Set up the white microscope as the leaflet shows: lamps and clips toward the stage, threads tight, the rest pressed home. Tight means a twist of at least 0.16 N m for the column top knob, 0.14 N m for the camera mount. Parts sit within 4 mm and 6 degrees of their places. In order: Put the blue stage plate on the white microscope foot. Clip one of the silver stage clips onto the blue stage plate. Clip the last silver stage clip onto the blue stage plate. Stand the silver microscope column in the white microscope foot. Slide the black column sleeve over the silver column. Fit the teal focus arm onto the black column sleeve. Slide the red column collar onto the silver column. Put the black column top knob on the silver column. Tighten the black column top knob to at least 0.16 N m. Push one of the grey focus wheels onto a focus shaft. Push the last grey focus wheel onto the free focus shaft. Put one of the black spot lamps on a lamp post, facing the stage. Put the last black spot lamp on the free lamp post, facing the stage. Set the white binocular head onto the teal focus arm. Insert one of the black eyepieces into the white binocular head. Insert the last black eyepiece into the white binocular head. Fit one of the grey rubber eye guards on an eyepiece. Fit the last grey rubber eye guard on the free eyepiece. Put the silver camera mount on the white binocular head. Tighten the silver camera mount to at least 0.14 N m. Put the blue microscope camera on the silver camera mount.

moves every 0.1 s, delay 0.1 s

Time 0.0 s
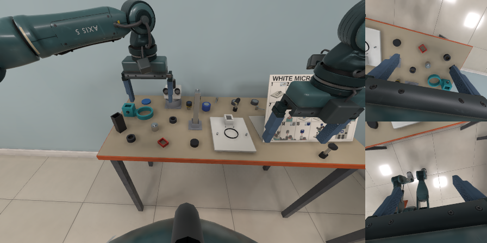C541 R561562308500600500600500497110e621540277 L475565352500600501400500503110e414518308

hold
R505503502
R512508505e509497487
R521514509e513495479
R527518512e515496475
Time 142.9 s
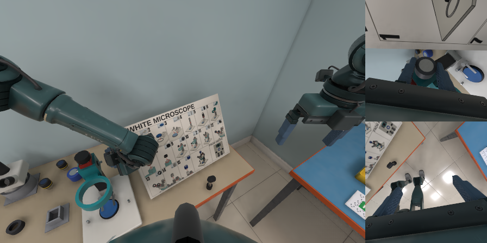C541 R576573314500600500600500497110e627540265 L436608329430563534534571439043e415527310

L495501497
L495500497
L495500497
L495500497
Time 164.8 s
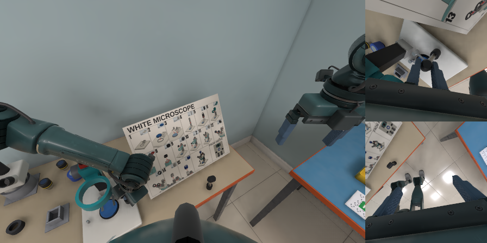C541 R576573314500600500600500497110e627540265 L449629307458590513565540435023e404548305

L500507500
L500507500
L500506500
hold
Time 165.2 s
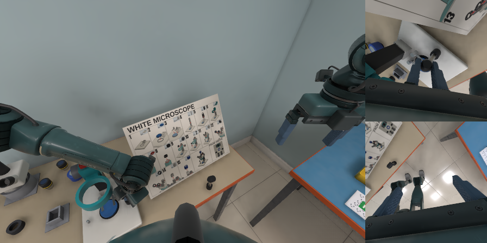C541 R576573314500600500600500497110e627540265 L449631308458590513565540436023e404549306

L500503500
hold
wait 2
L500502500500500499515
hold
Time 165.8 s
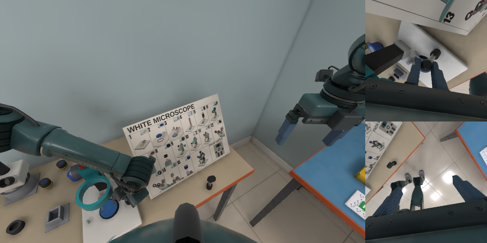C541 R576573314500600500600500497110e627540265 L449631308457590513565540436023e404550306

hold
hold
R500500500500500500496
R494505500501502499500 L503493499
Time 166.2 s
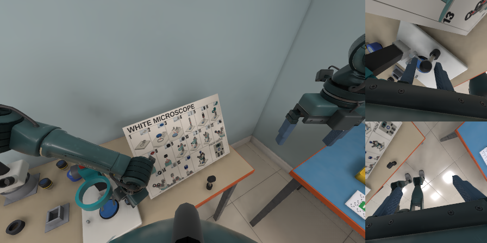C541 R576573314500600500600500497109e627540265 L449632307458590513565540436038e404550306

R487511501503506498491 L507484498
R477519502506510497500 L511473497
R470526502509514496489 L513464497499500498500e505479504
R463532502510517495500 L512455497498500495500
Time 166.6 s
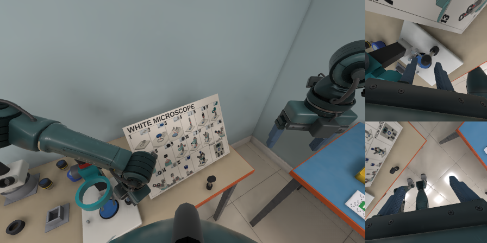C541 R569579315504600506599497486093e626541268 L452623306459590513565539435038e405547306

R459534503511518494488 L507449498497500492500
R457535503511519494500 L498447498496500488500
R457535503512519494489e462513544 L489448497496500486500
R457535502512520494500e456504545 L475459495496500485500
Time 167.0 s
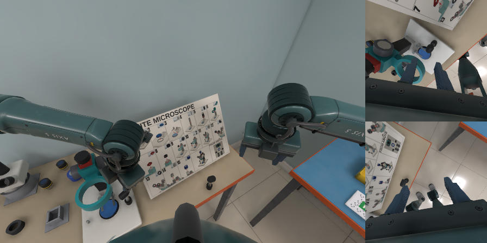C541 R551593316516597519591493459072e616548283 L454601305472596509570527434038e398535302

R458534502512520494489e447496545 L459475493495500485500
R458534502512520494500e439494542 L451489492495499487500
R458534502512519494490e433496536 L451496492496500489500
R461532501511518495500e430496528 L459500493497500491500
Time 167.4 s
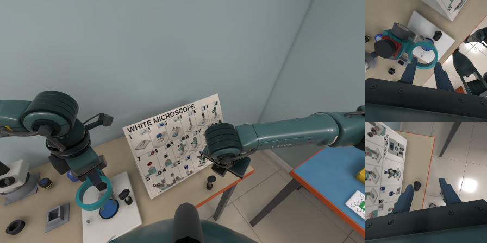C541 R533608317533590529575494434052e593548302 L437592302492600503574508433038e374533276

R464530500510517495500e430495520 L469501494498500494500
R476526503508513497500e450497511 L482500497499500497500
R490522505505507499500
R499515504502503500500 L500500500
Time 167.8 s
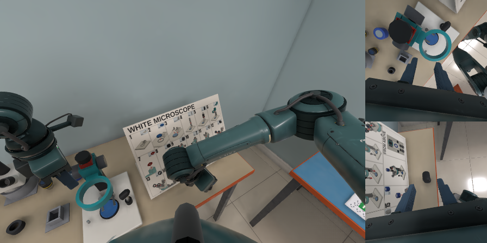C541 R521621318545583532559499419048e566547312 L426592301500600501574500432038e366536255

R501506501500501500503
hold
R500499500500499500495
hold
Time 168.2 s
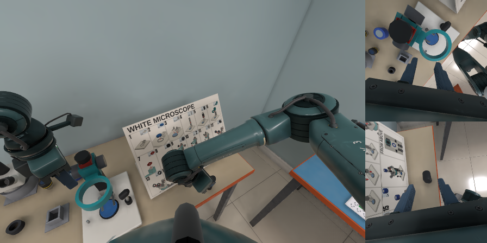C541 R520623319546583532558500418051e564548311 L426592301500600501574501433038e366537255

R500500500 L500500500
hold
hold
R502507501500503500500
R505514503500506500497
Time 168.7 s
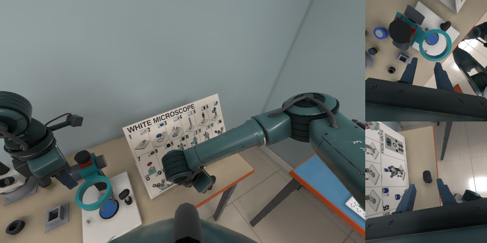C541 R520623319546583533558500418046e564548311 L425592301500600501574501433038e365537255

R507518504500505500507
R509519505500502501504
R510518506
R510517507500500500490
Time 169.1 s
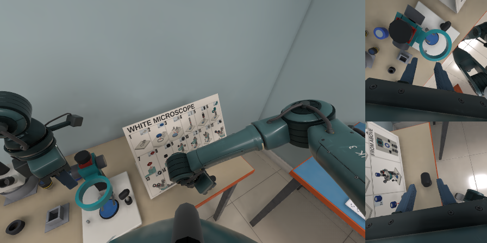C541 R524631321548583530553500415043e565552311 L425592301500600501574501433038e365537255

R508515506
R507512505
R504507502
hold
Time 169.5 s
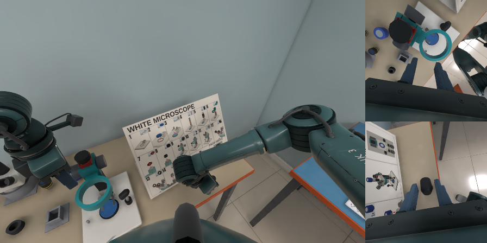C541 R527637323548583530553500415036e567555310 L425592301500600501574501433038e365537255

R500500500
R500500500500500500464
hold
R500500500
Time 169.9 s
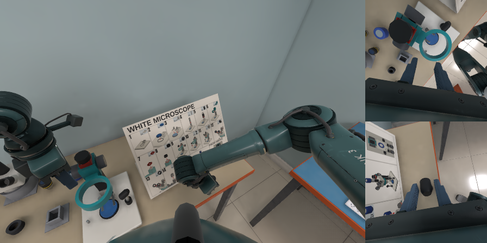C541 R527637323548583530553500415030e567555310 L425592301500600501574501433038e365537255

hold
hold
hold
R500491500
R500481498
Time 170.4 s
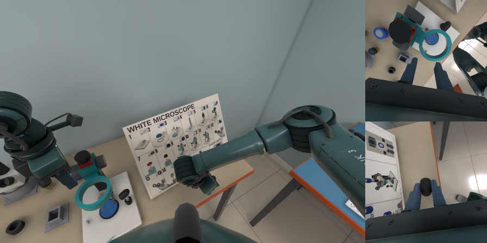C541 R527637323548583530553500415022e567555310 L425592301500600501574501433038e365537255

R500476487
R500476474
R499479465e499490502
R499483463e493488503
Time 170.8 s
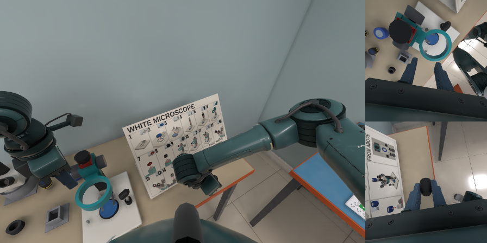C541 R527628317547583530553500415022e569551310 L425592301500600501574501433038e365537255

R500488468e491489503
R500492476e491489503
R500496487e493492502
hold
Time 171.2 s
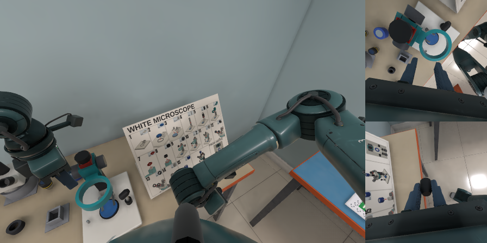C541 R527623304547583530553500415022e565546312 L425592301500600500574501433038e365537255

hold
R500500500
hold
B499503502
B497507505
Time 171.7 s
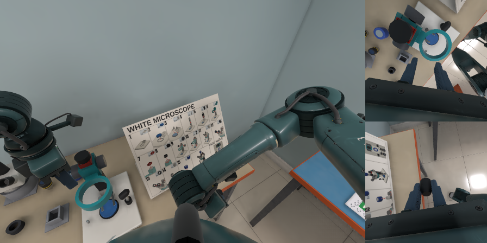C541 R527622303547583530553500415022e564545312 L425592301500600501574501433038e365537255

B494513509
B491518512
B488523516
B487527519
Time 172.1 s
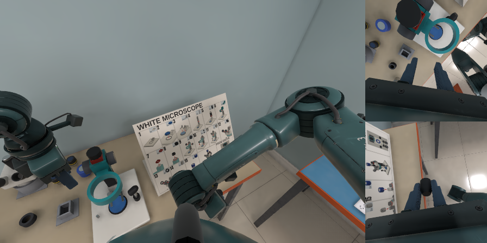C541 R527622303547583530553500415022e566545312 L425592301500600500574501433038e367537256

B485530521
B484533523
B482535525
B482536526
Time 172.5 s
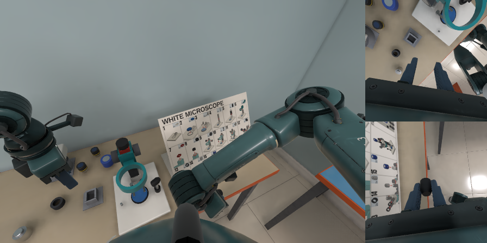C541 R527622303547583530553500415022e567545312 L425592301500600501574501433038e368537257

B482536526
B482536525
B482536525
B483534524
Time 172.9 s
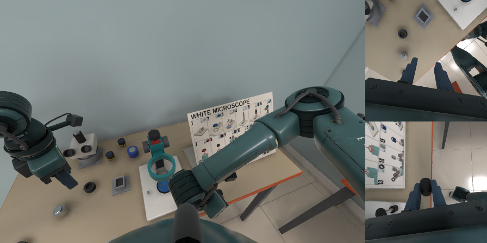C541 R527622303547583530553500415022e567545312 L425592301500600501574501433038e368537257

B485531522
B487527519
B489523516
B491519514
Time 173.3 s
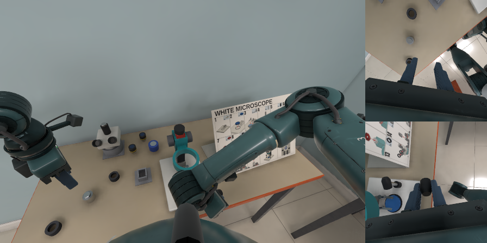C541 R527622303548583530553500415022e565545312 L426592301500600501574501433038e366537255

B493514510
B495509506
hold
hold
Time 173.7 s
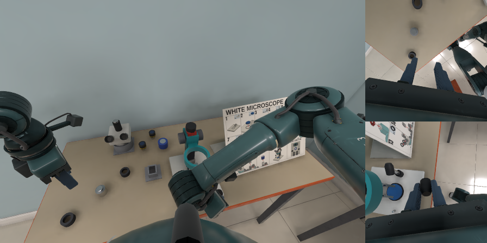C541 R527622303548583530553500415022e565545312 L426592301500600501574501433038e366537255

hold
hold
hold
R493500493500502500500e487497501
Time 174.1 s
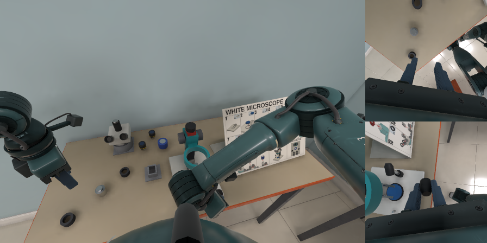C541 R527622303547583530553500415022e564545312 L425592301500600501574501433038e365537255

R486500487500504500500e476495502
R475499488500506500500e469500501
R467499495500508500500e465498500
R462499511500509501500e463493498
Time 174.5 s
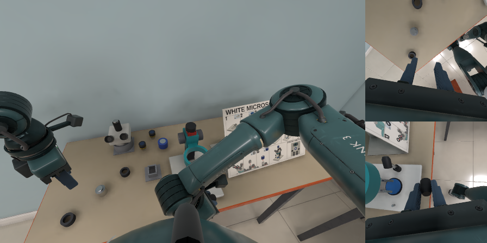C541 R519622299549583526547500412022e556545312 L425592301500600501574501433038e365537255

R460500527500510501500e468494497
R463500537499510501500e475503496
R470500541500510501500
R479500542501509500500
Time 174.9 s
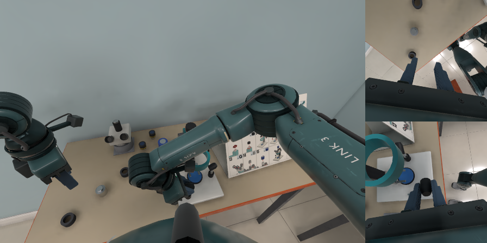C541 R503623311553583518533499406022e543544311 L425592301500600501574501433038e366537255

R486501539501507500500
R492505528500504500500
R497510516500502501500
R500508507501501500500
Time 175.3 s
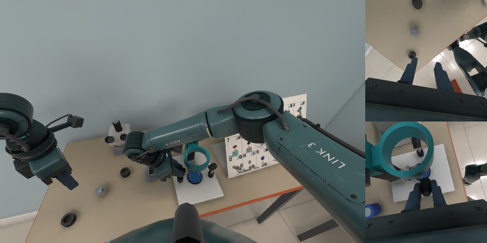C541 R498624325554583513524499403022e536546310 L425593301500600500574501433038e365537255

hold
hold
R500500500
R500501500
R499503500
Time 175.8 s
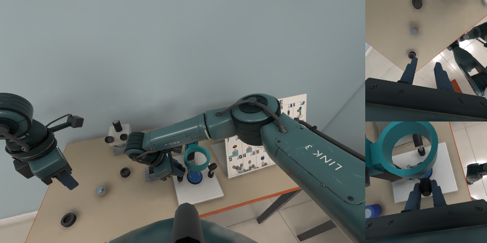C541 R498626326555583513523500403022e535548309 L425593301500600501574501433038e365537255

R499504500
R499505500500499500500
R499506500
R499506500
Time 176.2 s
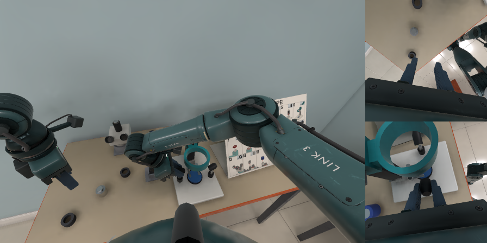C541 R498627326555583514524500403022e535549309 L425593301500600501574501433038e365537255

R499505499
R500505499
R500506500501500500500
R500506500
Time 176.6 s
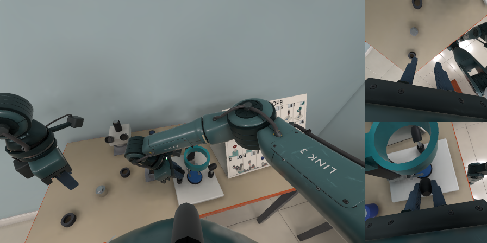C541 R497630326554583514524500403022e534550309 L425593301500600501574501433038e365537255

R500506500
R500506500
R500507500
R500507500
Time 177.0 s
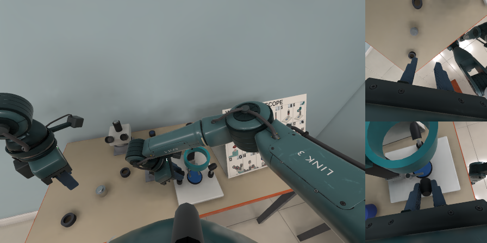C541 R497632326555583515524501403022e533552308 L425593301500600501574501433038e365537255

R500507500
R500507500
hold
hold
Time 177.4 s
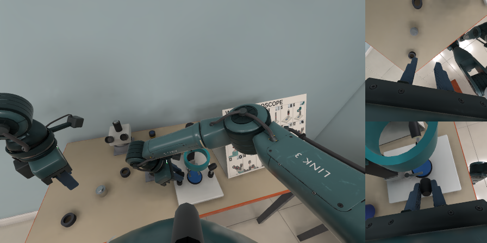C541 R497633326555582515524501403022e533553308 L425593301500600501574501433038e365537255

R500500500
hold
hold
R500500500500500500500
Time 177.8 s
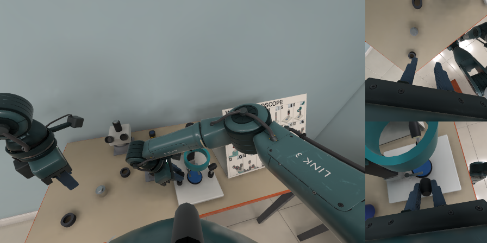C541 R497633326555582515524501403022e533553308 L425593301500600500574501433038e365537255

hold
hold
R501502500
R501503500
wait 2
R501502500
R501501500499500501514
hold
R500501500500500500500
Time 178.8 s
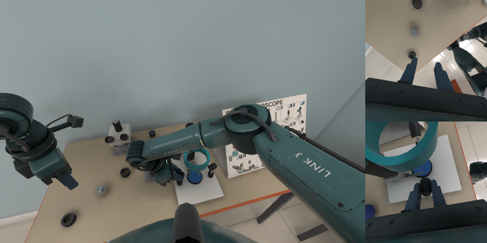C541 R497634326555583514524501403025e533553308 L425593301500600501574501433038e365537255

R500500500
R499498500
R494490499
R488481496 L500501502500499500504
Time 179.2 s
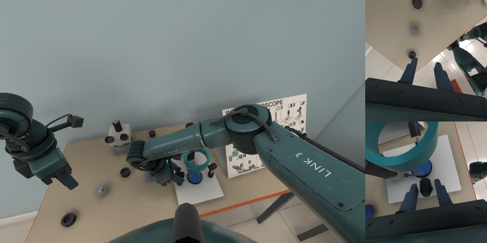C541 R497634326555583514524501403036e533553308 L425592301500600501574501433038e365537255

R486473490500500501500 L500503510501496500500
R491471483499500502500 L500507520501493500514
R509481473498500505500 L500511533502488499500
R530492465498500508500 L499513543503484499513
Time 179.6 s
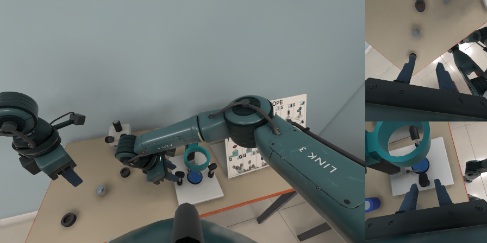C541 R493623322553584514524501403036e532547308 L426594305500600501577501437051e366537258

R545497466497500510500 L499515550504481500500
R551497473496500511500 L500517554504479500514
R555495486496501511500 L499518557504479499500e516501534
R557494498497501511500 L499517557505479499515e518501534
